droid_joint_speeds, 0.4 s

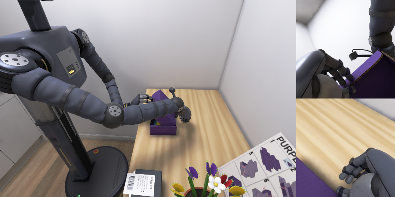R joints 58 6 -68 43 72 -44 20, 654 35 62, -27 37 -89, 94 30 -16, 12, tips 15 34 124, 21 60 125, 4 61 125, -13 61 122, -27 63 110. L joints 15 22 -72 88 -105 -76 110, 490 46 153, 99 3 -13, -13 13 -98, 10, tips 17 -36 124, 23 -61 127, 3 -59 126, -12 -56 122, -27 -53 108. Torso joints 788. Base. Camera 512 -620 660, -5 82 -57, 100 3 -4

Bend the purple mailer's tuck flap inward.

[0.00, 0.00, 0.00, 0.01, -0.01, 0.00, 0.01, 0.75, 0.001, -0.002, 0.000, 0.000, 0.000, 0.000, 0.000, 0.000, 0.000, 0.000, 0.000, 0.000, 0.000, 0.000, 0.000, -0.08, 0.06, 0.09, 0.26, 0.36, 0.24, -0.26, 0.72, -0.003, 0.029, 0.002, -0.006, -0.019, -0.003, 0.002, -0.023, 0.002, 0.000, -0.020, -0.001, -0.001, -0.030, 0.002, 0.000, 0.000, 0.000, 0.000]
